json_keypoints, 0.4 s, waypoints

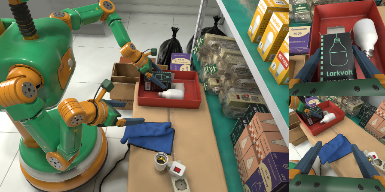R 358 -113 526, 55 55 -62, 71 -70 0, 80. L 475 226 370, 71 0 -71, 0 -100 0, 80. Camera 414 -569 1076, -2 70 -72, 100 5 2
{"right": {"points": [292.1, -180.1, 601.4, 322.5, -78.3, 526.4, 393.6, -148.6, 526.5]}, "left": {"points": [390.2, 226.1, 455.2, 475.1, 175.7, 370.6, 475.0, 275.7, 370.1]}}

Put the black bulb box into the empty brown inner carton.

{"right": {"points": [292.3, -180.6, 600.6, 322.8, -78.6, 525.9, 393.9, -148.9, 525.9]}, "left": {"points": [392.2, 226.2, 441.1, 477.1, 175.8, 356.6, 477.1, 275.6, 356.1]}}
